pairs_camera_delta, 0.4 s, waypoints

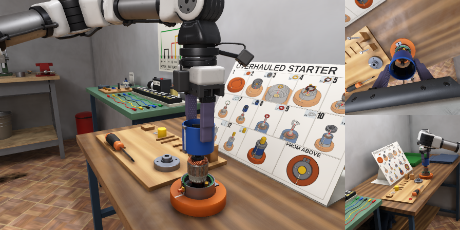R 50 27 461, 2 96 26, 29 25 -92, 62. Camera 298, -2 -97 -25

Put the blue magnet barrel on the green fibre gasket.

position x=+0 y=+6 z=+2 rotation rx=-0.1 ry=+0.2 rz=+0.0 grip=-9
